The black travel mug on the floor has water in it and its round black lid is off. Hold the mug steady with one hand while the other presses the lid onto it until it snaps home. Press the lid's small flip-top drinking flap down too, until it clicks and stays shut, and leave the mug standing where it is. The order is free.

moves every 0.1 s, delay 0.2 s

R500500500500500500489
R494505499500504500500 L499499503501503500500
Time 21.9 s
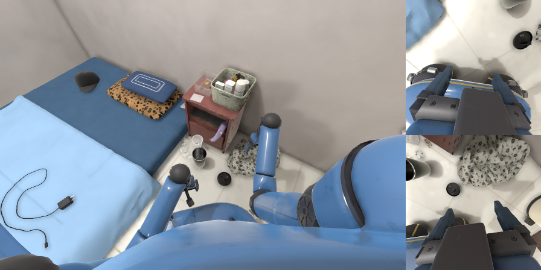C556 R572686353500600500598500521094e556651278 L482699303500600500598500521094e446653232

R485514498500511500472 L496499508503508499500
R476524497500517500500 L494499512504513498500
R469531496500522500464 L494498514505516498500
R465533496500525500500 L494498515506517499500
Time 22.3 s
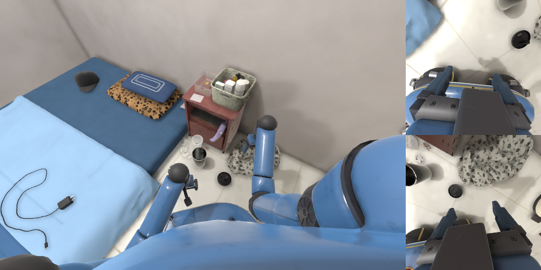C556 R568690352500600500599500510079e555651276 L480698305501600503599499513094e446653232

R465534496500526500483 L493498515506517499500
R465534496500526501500 L493498515505517498500
R465534495501525501490 L493498516505517498500
R465533495501525500500 L493498516506517498500
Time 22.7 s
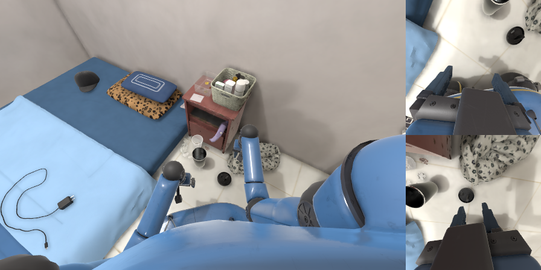C556 R552706351501600499596499473040e552652272 L478698312505599510599496487094e446653232

R465533496500525500494 L494497515506516498500
R469529497500523501500 L493497515506516499500
R476523498501518501500 L493498515506517499500
R485514498501511500500 L494498515506517498500
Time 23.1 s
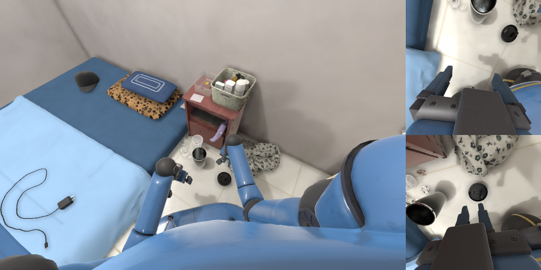C556 R535722349500600500577499436024e549652271 L474696319513598517591495458094e446653233

R494505499 L494498515505517498500
L494497515506517498500
L494498514506517498500
L494498512505514499500
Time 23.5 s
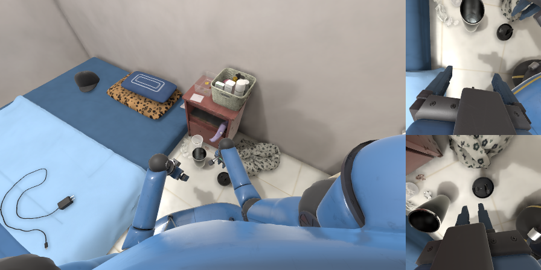C556 R531726348500600500570500429024e549652271 L472696326521596521576497436094e447653236

L496498510504511499500
L498499506502507499500
hold
hold
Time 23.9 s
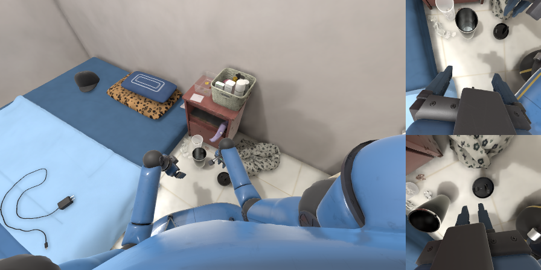C556 R532726348500600500570500429024e549652271 L470695330526594522564500424094e447653238

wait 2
R500500500 L500500500
R500504500e500505500 L500504500e500505500
R500512500e500512500 L500512500e500512500
R500519500e500518501 L500519500e500518500
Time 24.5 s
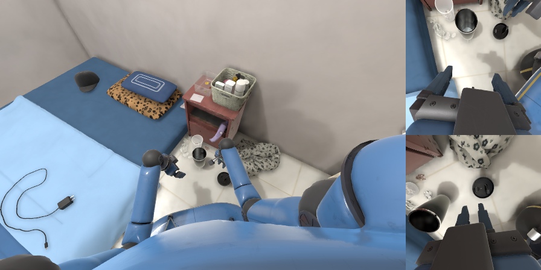C556 R532726348500600500570500429024e549653271 L470695331527594522564500423094e447654239

R500524500e500520501 L500524500e500520499
R500524500e500520501 L500525500e500520499
R500521500e500520501 L500521500e500520499
R500518500e500520500 L500518500e500520500
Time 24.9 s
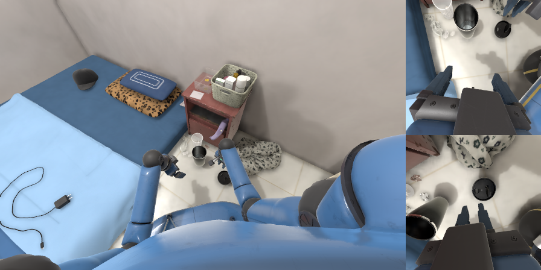C556 R530726350500600500570500428024e547652273 L468696333527594522564500423094e445653241

R500519500e500520500 L500518500e500520500
R500519500e500520500 L500519500e500520500
R500519500e500520500 L500520500e500520500
R500518500e500520500 L500519500e500520500
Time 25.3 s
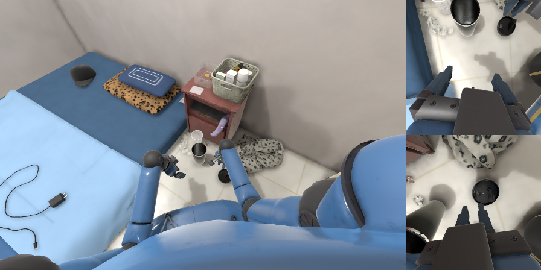C556 R527731348500600500571500429024e545657271 L466701330526594522564500423094e443658238

R500514500e500520499 L500514500e500520500
R500507500e500513499 L500506500e500513501
hold
hold
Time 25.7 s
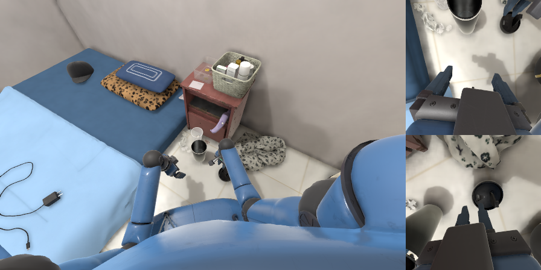C556 R529730346500600500571500429024e547656269 L467699328526594522564500424094e445657236

hold
hold
R500512500500501500500
R500523500
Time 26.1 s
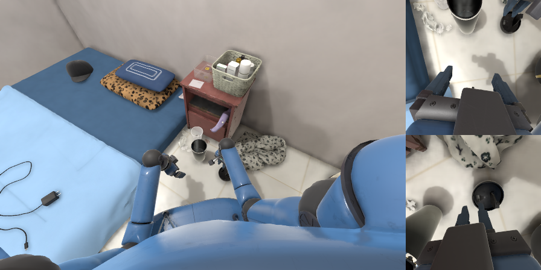C556 R529727348500600500570500429024e546653271 L467696330527594522564500423094e445654239

R500527500500501500500
R500526500
R501521500
R501513500
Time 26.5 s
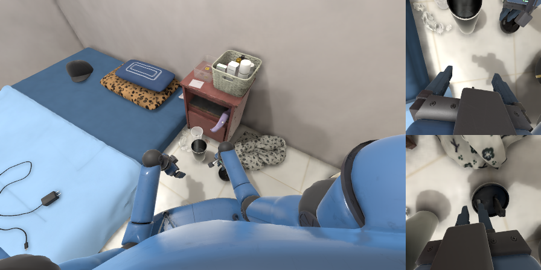C556 R529738348500600500569500428024e545653275 L467696330527594522564500423094e445654239

R500506500
hold
hold
R500499500500500500476
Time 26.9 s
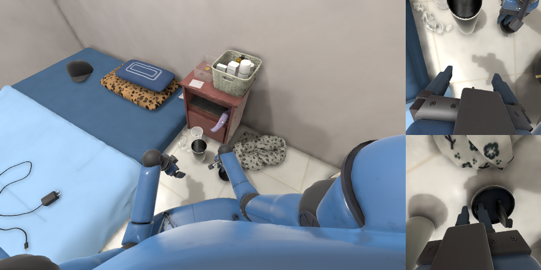C556 R529742348500600500569500428024e545652276 L467696330527594522564500423094e445654239

hold
R500500500
hold
hold
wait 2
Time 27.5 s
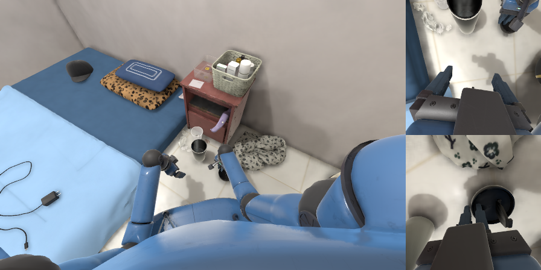C556 R529742348500600500569500428008e545652276 L467696330527594522564500423094e445654239

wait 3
R500487500
R498473500
R493464501500498500500
R486459502499497500500 L501500502
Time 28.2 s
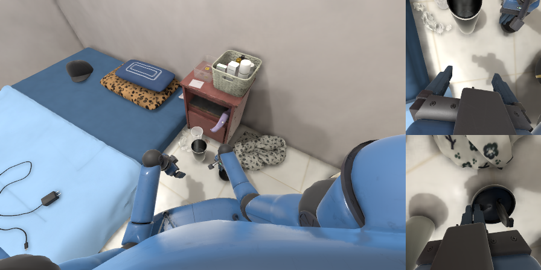C556 R529738348500600500569500428007e546653274 L467696330527594522564500423094e445654239

R479457504499496500500 L504503511502500498500
R474459505500495500500 L508506523504500496500
R472460506500495500500 L512508534505500494500
R472461506499495500500 L515510541506500493500
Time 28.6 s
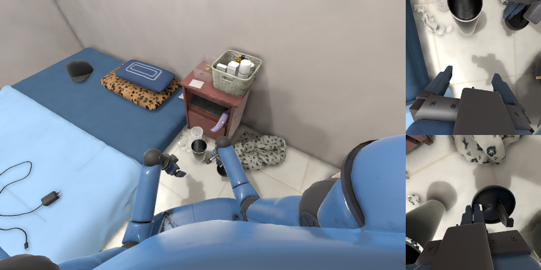C556 R522720349500600500573500432007e544653273 L468698334529593524564500423094e445654242

R471462508499495500500 L516514542507500492500
R470465512500495501500 L516518539508500491500
R468473519500495501500 L516526531510500489500
R466482525500495500500 L516533522512500487500
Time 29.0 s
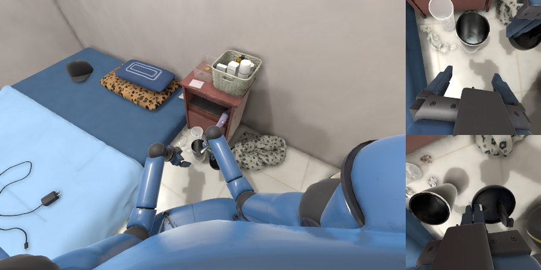C556 R509703353500600500578500437007e539651280 L475703352539586532564500423094e446652254

R466489530500495500500 L517534517511499487500
R469494533500495500500 L516531515509499489500
R475497531 L514523512507499492500
R482498528500498501500 L510514509505499495500
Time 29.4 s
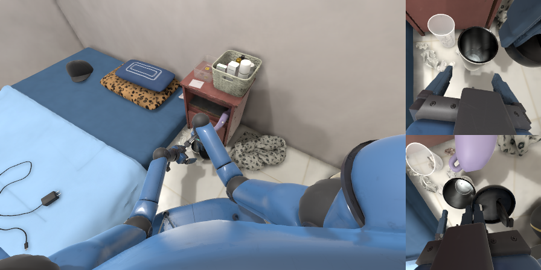C556 R494696364500600500583500444007e529643296 L483717361553572544564500423094e446650260

R488499523 L506507505
R492499517501499500500
R496499510
hold
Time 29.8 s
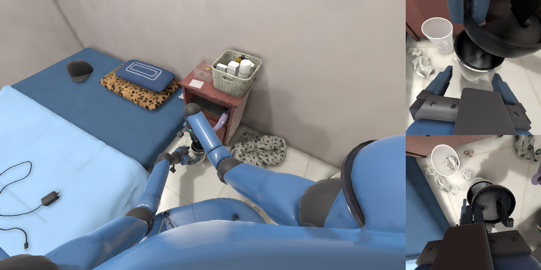C556 R487695375500600499584500446007e525637304 L486722365557566549565500424094e447649264

R500500500
hold
hold
hold
hold
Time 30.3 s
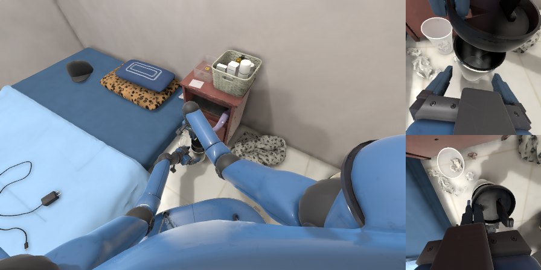C556 R486695377500600500584500446007e523635306 L487723365557566549565500424094e447649264

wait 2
R499508499
R497515498
R497517498
R498515499
R499512499
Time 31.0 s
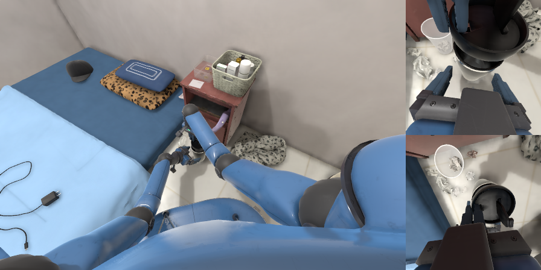C556 R485701377500600500584500446007e523635306 L486723365557566549565500424094e447649264

R500509499
R500506500
R500504500
R500502500
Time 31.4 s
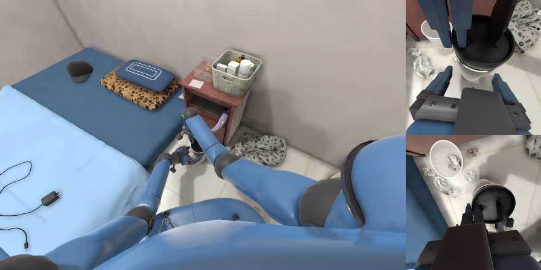C556 R485705376500600500584500446007e523635307 L487723365557566549565500424094e447649264

hold
hold
R500500500500500500515
hold
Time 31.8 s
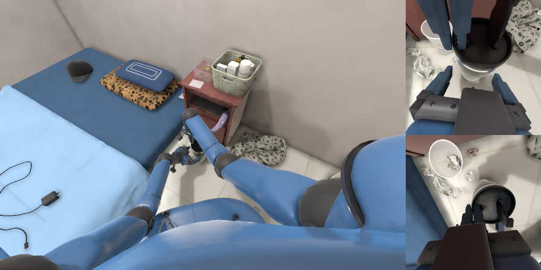C556 R485706377500600500584500446007e523635307 L487723365557566549565500424094e447649264

hold
hold
hold
hold
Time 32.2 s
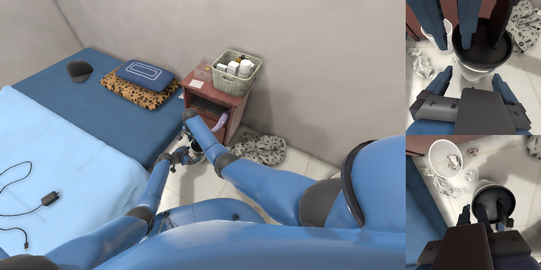C556 R485706377500600500584500446022e522635307 L487723365557566549565500424094e447649264

R500494500
R500484500
R500473500 L502500501501500499500
R501463499 L505501504502501498500
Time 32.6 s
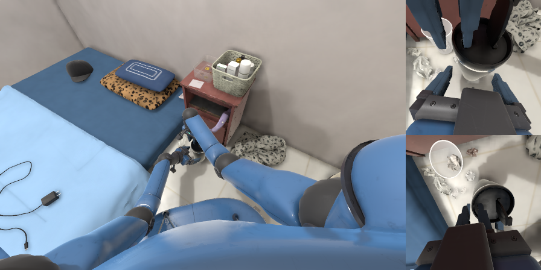C556 R485704376500600500584500446022e523635307 L487723365557566549565500424094e447649264

R507465496500501500539 L508503507503501497500
R517478490499502500500 L510504508503500496500
R522491487499502500540 L510504508503500495500
R519497488500502500540 L508503506503500496500
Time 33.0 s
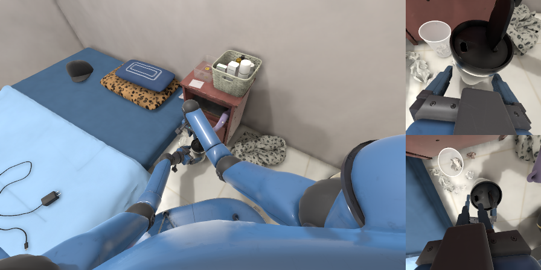C556 R487690375500600501584501446022e524637305 L489724367560562550564500423094e447648267

R512499492500501500540 L505502504
R505500497500500500540
R501500500500500500530
hold
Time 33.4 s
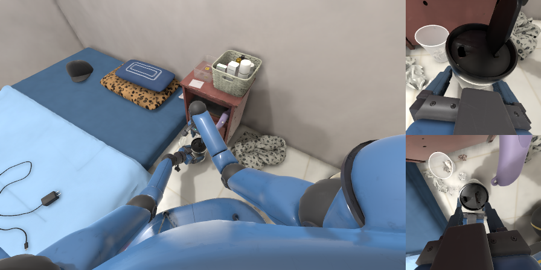C556 R494688371499600500583501444067e529641299 L492725369563558552564500423094e449645273

L500500500500500500476
hold
hold
hold
hold
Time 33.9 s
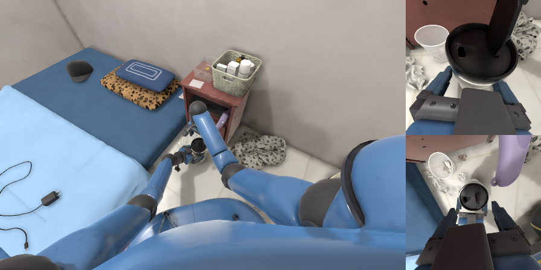C556 R494688371500600500583501444082e529641299 L492725369563558552564500423094e449645273

hold
hold
hold
R500508500
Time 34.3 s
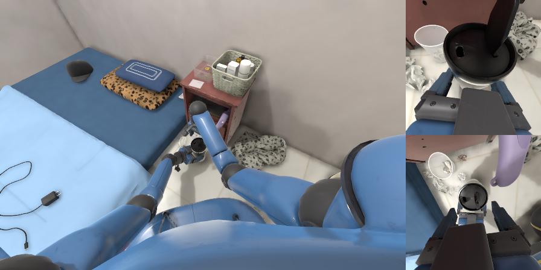C556 R494688371500600500583501444082e529641299 L492725369563558552564500423085e449645273

R500516500
R501523500
R500526500
R500525500
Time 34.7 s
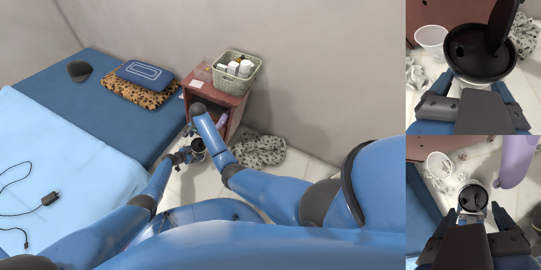C556 R494692371500600500583500444082e529642299 L492725369563558552564500423085e449645273

R500521500500500500500
R501515499
R501510498
R501510497
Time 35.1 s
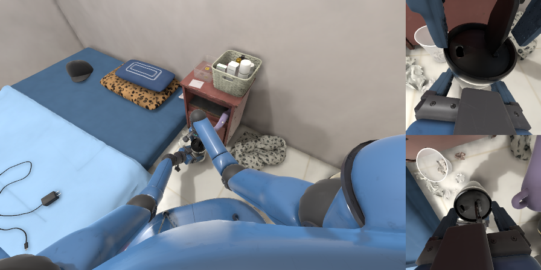C556 R494704371500600500583500444082e529642299 L492725369563558552564500423085e449645273

R502513496
R502515495
R502516495
hold
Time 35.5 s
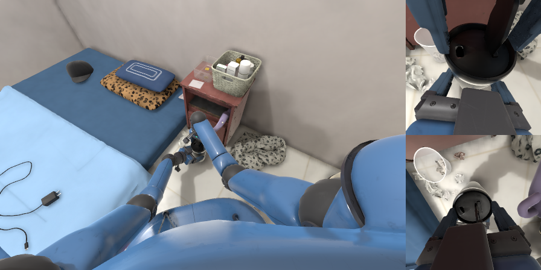C556 R494705371500600501583501444082e529642299 L492725370562558553564501423085e449645274

hold
R501510497
R500503499499500500477
R500493500
R500483501500500500460
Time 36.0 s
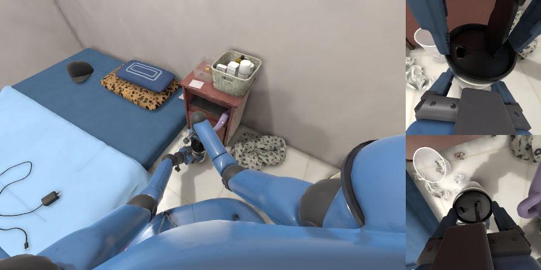C556 R495704371500600500583500444082e529642299 L492725370562558553564501423085e449645274

R497478504501500500460
R494482505500500500471
R489491507
R486500508
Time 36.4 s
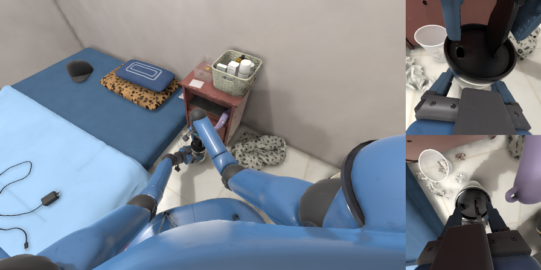C556 R494698372500600500583500444044e528641300 L492725369563558552564500423085e449645273

R486506508
R488510508
R491512506
R494513503
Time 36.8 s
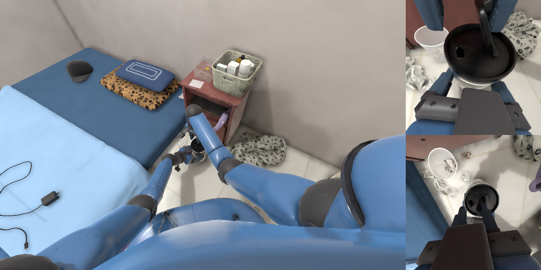C556 R488698375500600500583500444036e524637305 L492725369563558552564500423085e449645273

R497513501
R499511500
R500510499
R502510497
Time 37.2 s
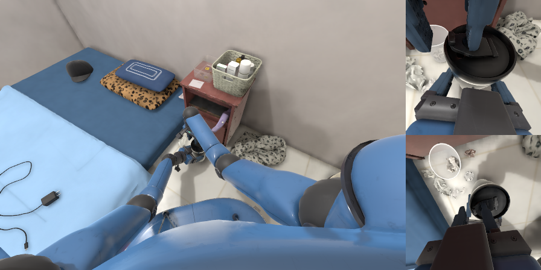C556 R486704376500600500583500444036e523635307 L492725369563558552564500423085e449645273

R502511496
R502512496
R502513496
hold
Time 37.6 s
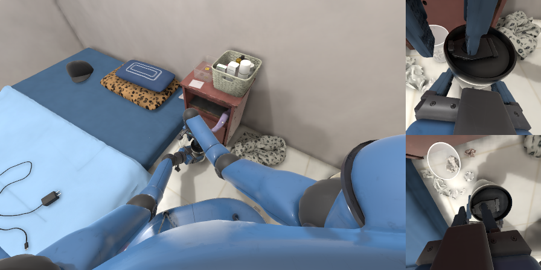C556 R486705377500600500583500444037e523635307 L492725370563558552564500423085e449645274

hold
R501507498
R501500498
R502485495
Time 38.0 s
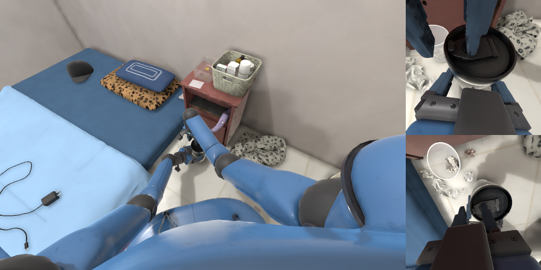C556 R486705377501600500583499444036e523635307 L492725370563558552564500423085e449645274

R505470489501500501512 L499499501500500499510
R510468479
R516476467500500500526
R519481461
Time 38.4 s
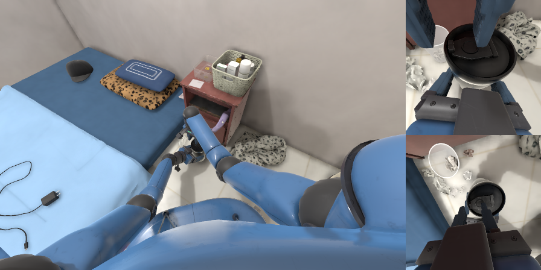C556 R488696373500600501583500444036e526640300 L492725369563557552564500423085e448645274

R519485461499500500521
R516489467
R512492476 L500500498500500501500
R506496487 L496498495499500502500
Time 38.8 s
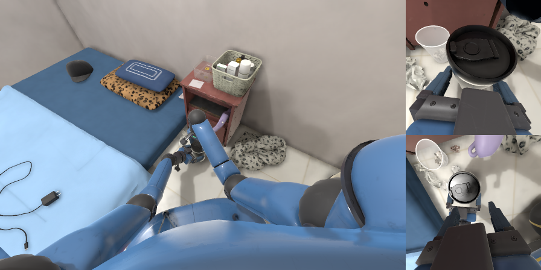C556 R495689357500600501583501444070e533648286 L492725370563557552564500423094e448645273

R502499495 L490495491497500504500
L484491486494500507500
L479486482493499508500
L477478480491497509500
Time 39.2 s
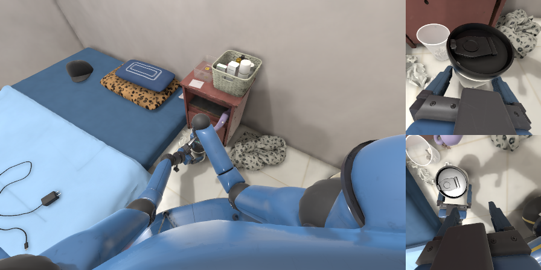C556 R498687352500600500583500444070e535649284 L489723367560562550564500423094e447649265

L477472479489495511500
L478468479488491512500
L481468480488488512500
L485473483490489510500
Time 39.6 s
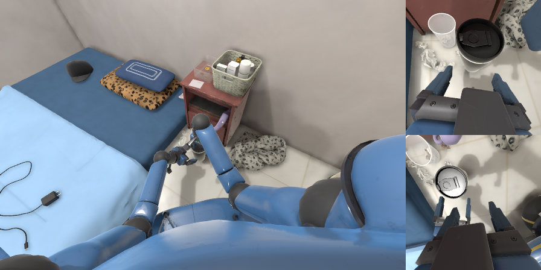C556 R498687352500600500583500444070e535649284 L480715359549575544567500426094e446652255

L489480488492492507500
L495490494495496504500
L500497498
hold
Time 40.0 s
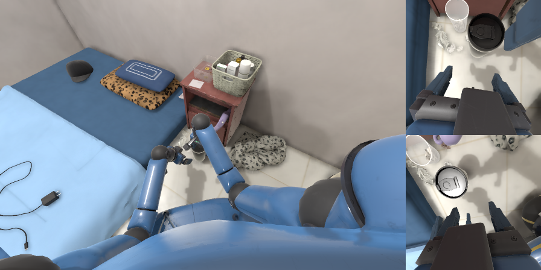C556 R498687352500600500583500444070e535649284 L473703351530587538579500438094e446653249

hold
L500500500
hold
hold
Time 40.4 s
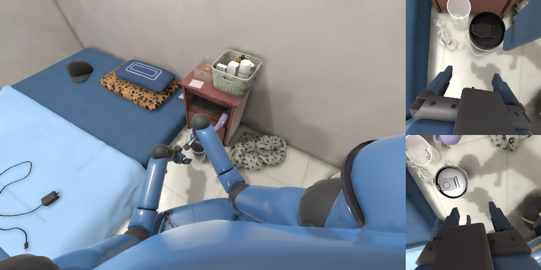C556 R498687352500600500583500444070e535649284 L472702351528588537579500439094e446653249

hold
hold
hold
hold
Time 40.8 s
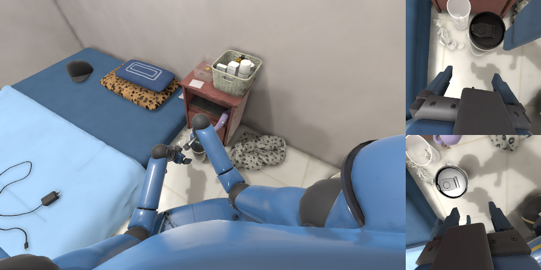C556 R498687352500600500583500444070e535649284 L472702351529588537579500439094e446653249

hold
hold
hold
hold
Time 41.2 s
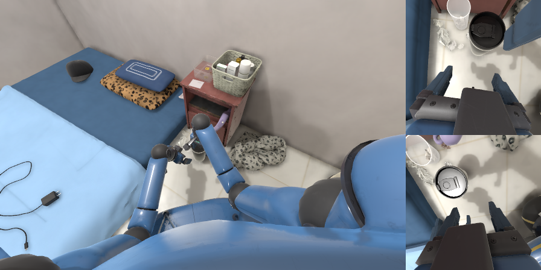C556 R498687352500600500583500444070e535649284 L472702351529588537579500439094e446653249

done
